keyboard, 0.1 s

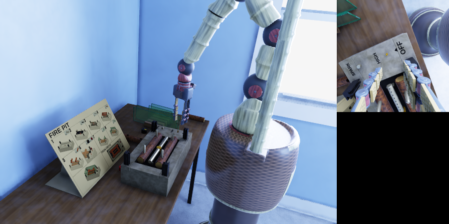R 107 592 1191, -1 100 -1, 77 0 -64, 43. Base. Camera 793, 3 43 90, 100 -8 0

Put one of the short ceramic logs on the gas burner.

> d8 f2 w24 e4 z4
